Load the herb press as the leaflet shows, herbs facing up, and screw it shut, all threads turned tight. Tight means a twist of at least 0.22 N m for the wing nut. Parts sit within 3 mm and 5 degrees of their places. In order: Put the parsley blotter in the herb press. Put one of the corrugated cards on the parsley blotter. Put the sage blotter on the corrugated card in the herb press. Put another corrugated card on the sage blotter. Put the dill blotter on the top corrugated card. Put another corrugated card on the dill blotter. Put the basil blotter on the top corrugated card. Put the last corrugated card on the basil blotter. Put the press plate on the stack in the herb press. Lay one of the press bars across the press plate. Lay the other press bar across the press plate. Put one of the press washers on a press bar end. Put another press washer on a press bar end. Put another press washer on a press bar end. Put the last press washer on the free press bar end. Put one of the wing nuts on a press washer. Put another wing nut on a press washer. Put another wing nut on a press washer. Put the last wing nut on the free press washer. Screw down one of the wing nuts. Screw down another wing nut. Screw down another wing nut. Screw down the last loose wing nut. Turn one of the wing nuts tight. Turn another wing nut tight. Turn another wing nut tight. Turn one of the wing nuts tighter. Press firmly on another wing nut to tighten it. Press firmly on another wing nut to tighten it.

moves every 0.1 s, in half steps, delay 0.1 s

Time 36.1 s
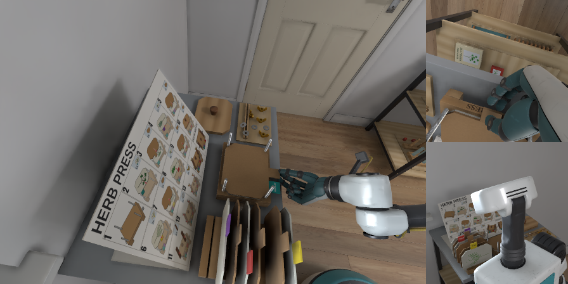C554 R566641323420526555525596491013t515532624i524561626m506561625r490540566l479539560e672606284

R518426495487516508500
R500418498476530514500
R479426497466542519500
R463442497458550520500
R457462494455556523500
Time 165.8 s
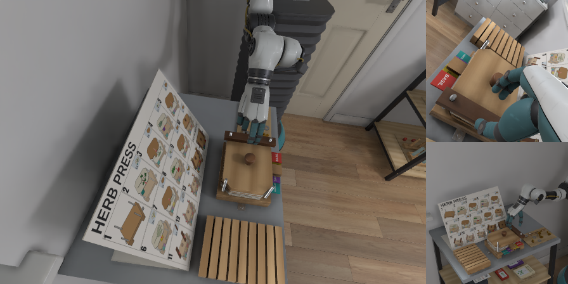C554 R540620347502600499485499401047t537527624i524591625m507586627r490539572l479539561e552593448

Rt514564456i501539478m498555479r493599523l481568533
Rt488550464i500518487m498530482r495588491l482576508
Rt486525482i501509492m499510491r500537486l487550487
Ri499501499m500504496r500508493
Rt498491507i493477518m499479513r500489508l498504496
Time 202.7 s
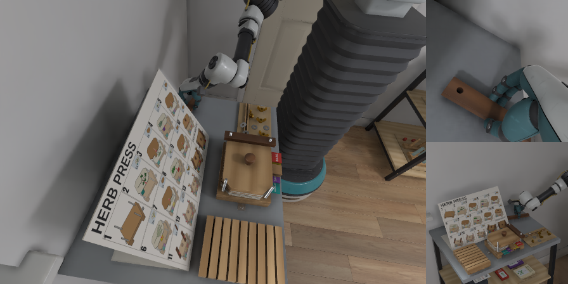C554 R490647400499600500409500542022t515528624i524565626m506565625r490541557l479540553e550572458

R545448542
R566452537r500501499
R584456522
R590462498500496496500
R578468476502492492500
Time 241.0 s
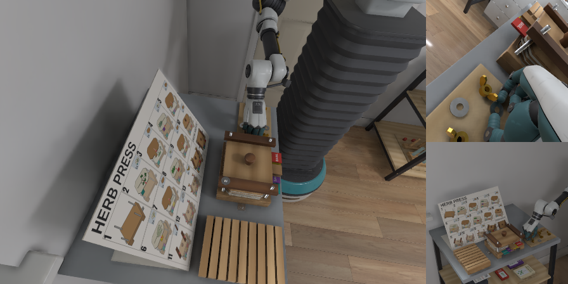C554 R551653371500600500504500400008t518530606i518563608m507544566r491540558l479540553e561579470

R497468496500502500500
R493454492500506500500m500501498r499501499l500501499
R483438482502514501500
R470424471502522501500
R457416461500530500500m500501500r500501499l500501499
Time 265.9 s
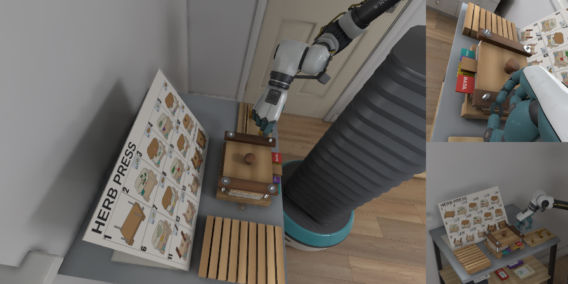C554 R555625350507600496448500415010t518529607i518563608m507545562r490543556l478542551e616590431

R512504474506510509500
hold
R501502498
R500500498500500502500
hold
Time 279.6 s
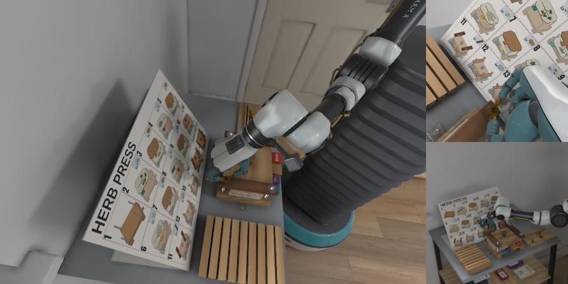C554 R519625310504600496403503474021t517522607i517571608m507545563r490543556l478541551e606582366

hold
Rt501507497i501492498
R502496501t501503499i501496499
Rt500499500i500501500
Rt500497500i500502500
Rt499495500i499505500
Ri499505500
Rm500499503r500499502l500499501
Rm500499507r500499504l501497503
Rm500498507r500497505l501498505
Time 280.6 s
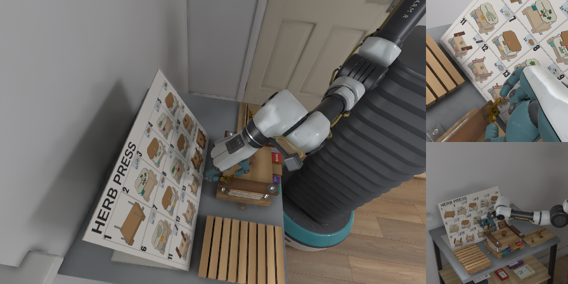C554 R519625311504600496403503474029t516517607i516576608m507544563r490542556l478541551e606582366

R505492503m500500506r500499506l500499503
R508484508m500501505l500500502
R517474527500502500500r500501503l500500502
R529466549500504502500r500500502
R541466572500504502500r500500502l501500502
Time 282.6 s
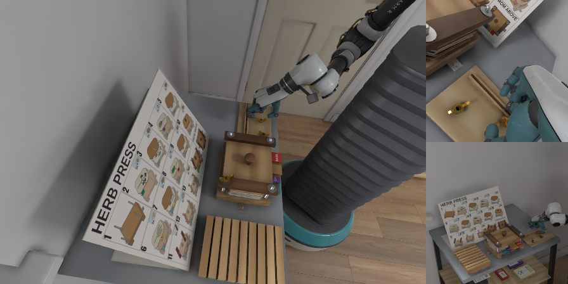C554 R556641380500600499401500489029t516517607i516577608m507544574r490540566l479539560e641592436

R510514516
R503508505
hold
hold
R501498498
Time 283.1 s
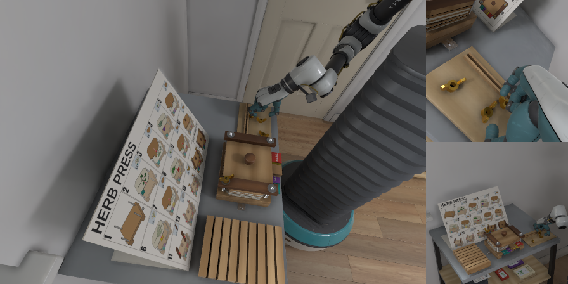C554 R559645386500600500400500491029t516517607i516577608m507544574r490540566l479539560e644589442

hold
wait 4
R497498495
hold
hold
hold
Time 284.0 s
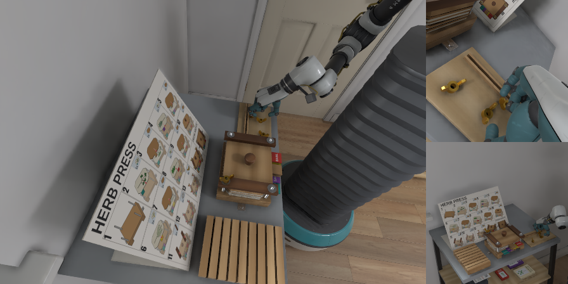C554 R559645386500600500400500491029t516517607i516577608m507544574r490540566l479539560e643589441

R501510498500502500500
R503518497
R503520495
R499514496
hold
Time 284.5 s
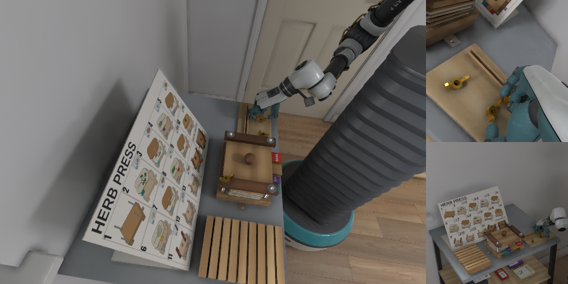C554 R559649386500600500400500492029t516517607i516577608m507544574r490540566l479539560e645590440

R500500498
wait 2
Rt501505500i501495500
hold
Rt501505500i501495500
Ri500495500
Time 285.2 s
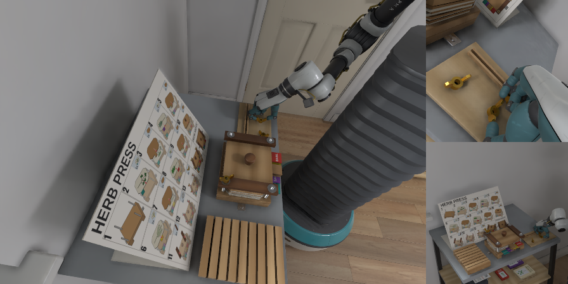C554 R559649386500600500400500492023t517520607i517573608m507544574r490540566l479539560e645590439

Rt500497500i500499500
Rt499500499i500498499r500500499l500500499
Rt500504499i501496498m500500497r500500497l501500498
Rt500506499i501494498l501500497
Rt501505499i501494499m500500497r500500497
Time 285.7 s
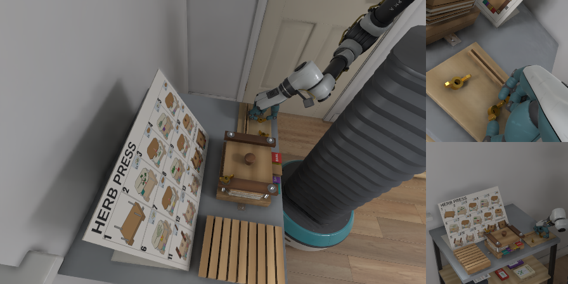C554 R559649386500600500400500492020t516522606i517569607m507544573r490541565l479539559e645590439

Rt500503500i500497501m499500503r500500503l500500502
Rt500502501i500497502
Rt500502501i500497502
Rt501504500i501495500m500500501
Rt500497500i499508500
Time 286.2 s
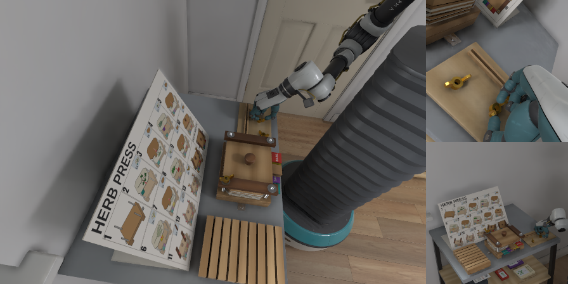C554 R559649386500600500400500492011t517527607i518563608m506544574r490540566l479539559e645590439

Rt498489500i498516499
Rt498488501
Rt499493500
hold
hold
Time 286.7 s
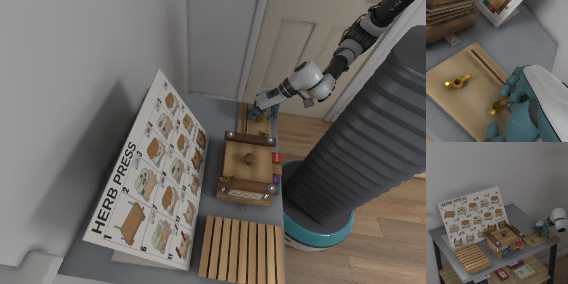C554 R559649386500600500400500492028t515518607i516577607m506544574r490540566l479539559e645590439

hold
R500490498
R500482498502496500500
R498474500502486500500
R496474501500474500500
R493482504500460500500
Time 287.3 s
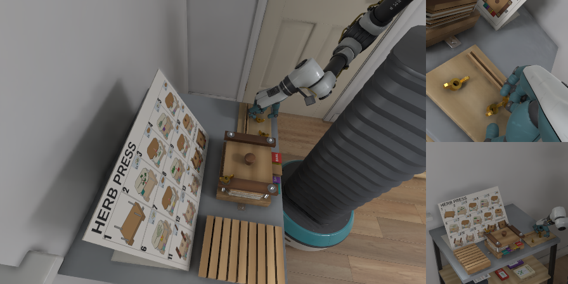C554 R559646386500600500401500488028t516517607i516577607m506544574r490540566l479539559e643589441

R489490505500448500500
R489494505500442500500
R489496505500440500500
R489496505500440500500
R489496505500440500500
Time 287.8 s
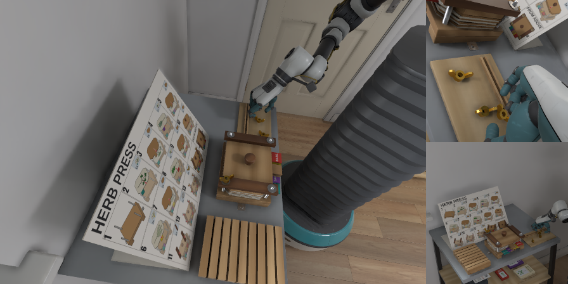C554 R556644387500600500416500446028t516517607i516577607m506544574r490540566l479539559e631578457

R489496505498438500500
R487498505498438500500
R487498507500440500500
R489496505502440500500
R489496505502440500500
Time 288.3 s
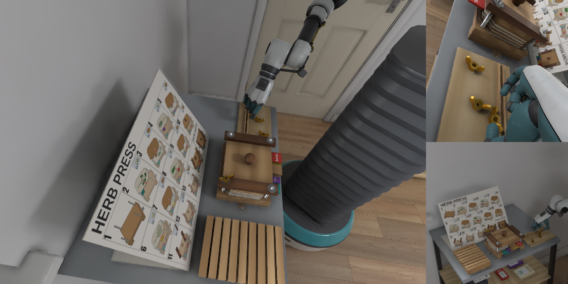C554 R553644390499600500455500411028t516517607i516577607m506544574r490540566l479539559e612563465

R491496504500440498500
R491498504500444498500
R492500502500450500500
R496502501500464500500
R500504500500478498500
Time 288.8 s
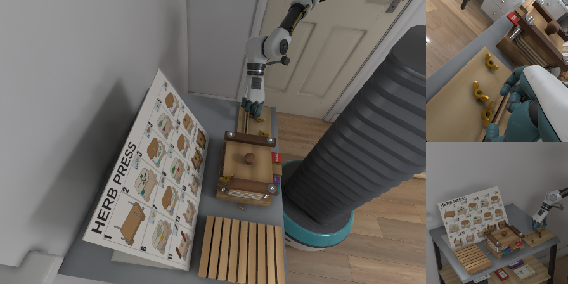C554 R550644391499600500503500400028t516517607i516577607m506544574r490540566l479539559e600558462

R502502500500490498500
R501500498500496500500
hold
hold
hold
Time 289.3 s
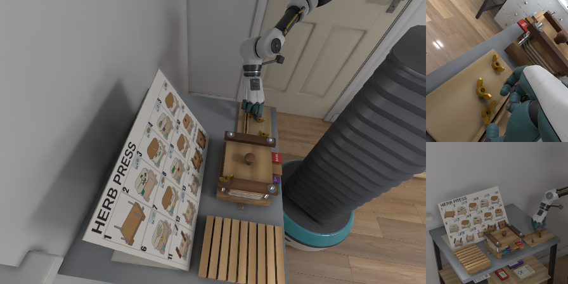C554 R550645392500600500514500401028t516517607i516577607m506544574r490540566l479539559e599560459

R501508498
R503516497500502500500
R503518497
R501512498
R501506498
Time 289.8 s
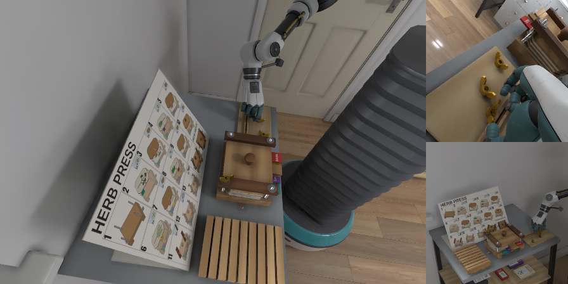C554 R550649391500600500513500401028t516517607i516577607m506544574r490540566l479539559e601563458

hold
R502498500502500500500
hold
hold
Rt501505500i500495500
hold
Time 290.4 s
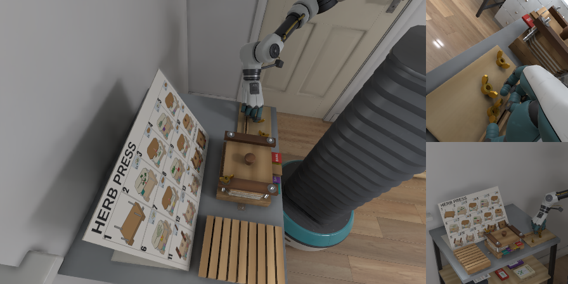C554 R550649392500600500513500401028t516517607i516577607m506544574r490540566l479539559e602565457

Ri501495500
Ri501495500
Rt500499500i500499500r500500499
Rt500502499i500497499m500500498r500500498l500501498
R500498498t500506498i501494498m500500497r500500497l500500497
Ri501494498m500500497r500500497l501500497
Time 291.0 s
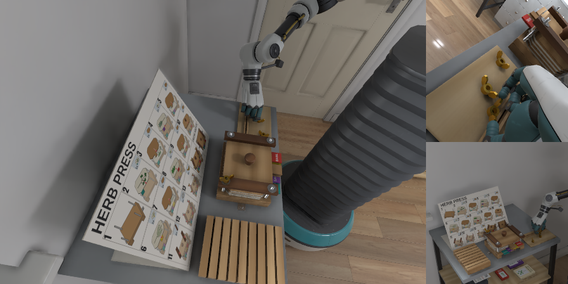C554 R550649391500600500513500401022t516521607i517571607m506544574r490540565l479539559e602565457

Rt501508498i501492498m500500497r500500497l501501497
Rm500500497r500500497l501501498
Rm500500497r500500497l500500498
R501498498m500500497r500500497l500500498
Rm500500497l500500498
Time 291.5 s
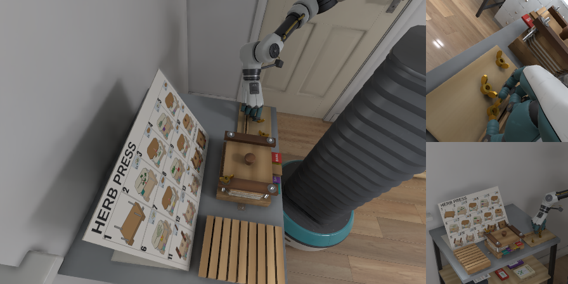C554 R550649391500600500513500401021t517522607i517571608m506544569r491540561l479540555e602565457

R501496498m500500497r499501497l500501498
R501490498
R499478496500502500500m500501497l500501499
R492462485500508500500
R484450469500514500500r500501499l500501499
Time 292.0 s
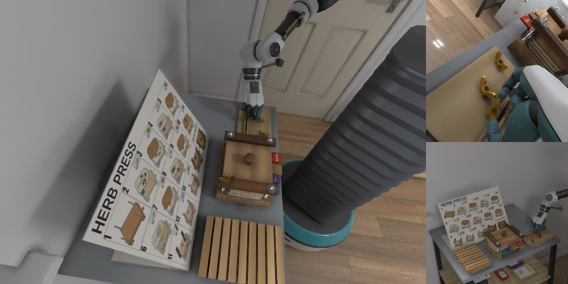C554 R550648391500600500513500401021t517522607i517571608m506544564r490541557l479541552e601563458

R470444446500526500500
R457442426500538500500
R447442412498548500500
R444442407498550500500
R443440403498552499500
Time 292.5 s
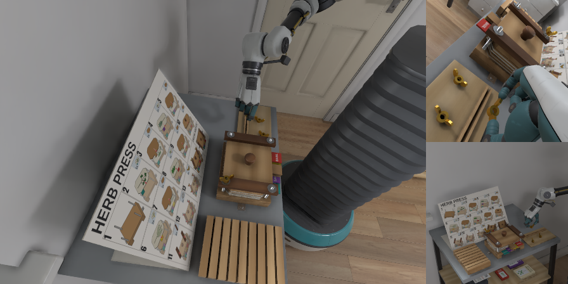C554 R541634378500600500487500401021t517522607i517571608m506545563r490542556l478542551e599566454

R443442405500550500500
R447448410500548500500
R453454417500544500500
R467470442500532500500
R481482466500520500500
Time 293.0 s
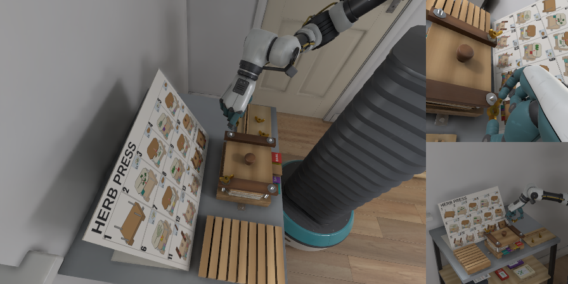C554 R527621355501600499447499415021t517522607i517571608m506545563r490542556l478542551e600584426

R492492485
R499494494500504502500
R501496498
hold
hold
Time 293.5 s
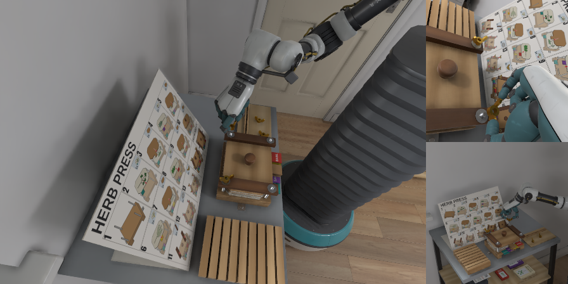C554 R524619350501600499439499421021t517522607i517571608m506545563r490542556l478542551e600586418

hold
hold
hold
R504496501
hold
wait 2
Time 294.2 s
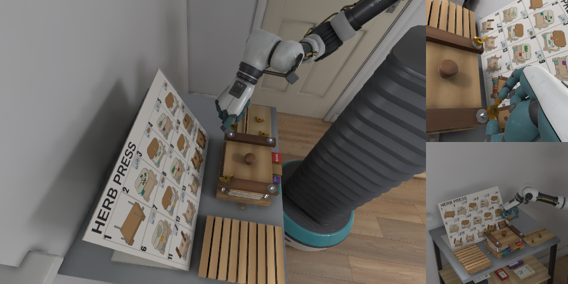C554 R525619350501600499439499421021t517522607i517571608m506545563r490542556l478542551e600587418

R502500500
R502504500500498500500
R502506500498498499500
R502506500
R502508501
R502508500
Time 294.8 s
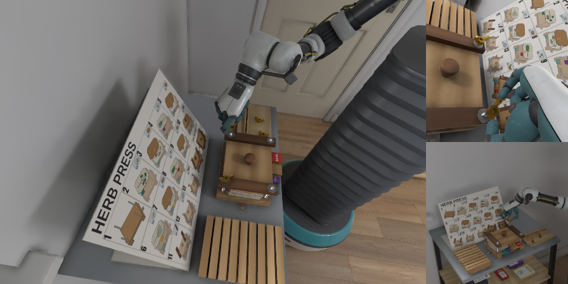C554 R525620350501600498440499420021t517522607i517571608m506545563r490542556l478542551e600586419

R502508500
R502506500
R502508500
R502508500
R502508500
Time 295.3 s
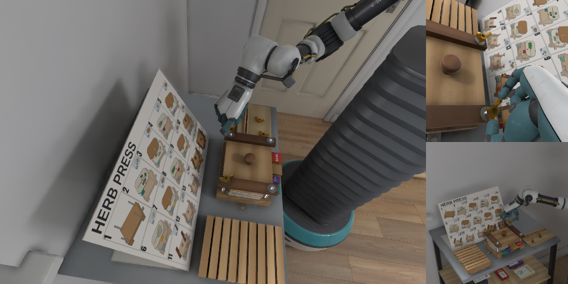C554 R524623350501600498439499420021t517522607i517571608m506545563r490542556l478542551e601587418

R502506500
R502504500
R502496500t499507498i501491496r500501499
hold
hold
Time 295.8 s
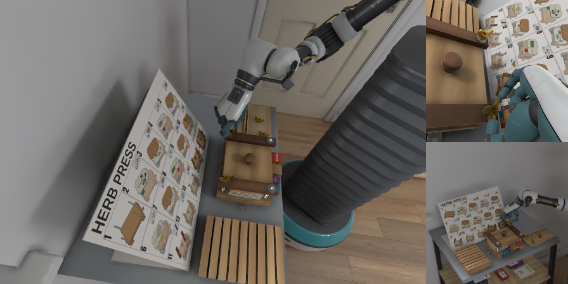C554 R524625350501600498439499420021t517522606i517571608m506545563r490542556l478542551e601587418

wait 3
Ri501492497
Rt500503500i501496499
Rt500499500i500501500
Rt500497500i500503500
Rt499495500i499505500
Ri499505500m500499504r500499502l500499501
Rm500498507r500498506l501498505
Rm500498507r500500505l500499504
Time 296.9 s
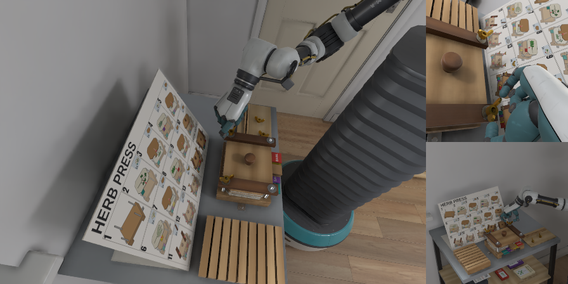C554 R524625350501600498439499420027t516518607i516576608m506544564r490542556l478542551e601587418

Rm500500506r500499503l501498504
R504492501500498500500m500501504r500500502l501498503
R507486502500492500500m500501503r500500502l501499503
R515478513500480500500r500500502
R524474523500466500500m500500501r500500502
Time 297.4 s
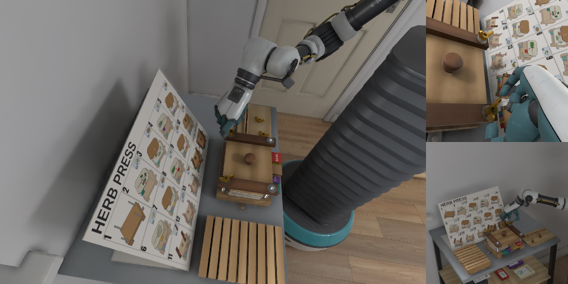C554 R525624351501600498441499419028t516517607i516577608m506544573r490541563l479538557e601587419

R533472533500452502500r500500502l500500501
R540476537500442502500l500500501
R543486541500436500500r500499501l500500501
R543500541500436500500r500499501
R544516543500436500500
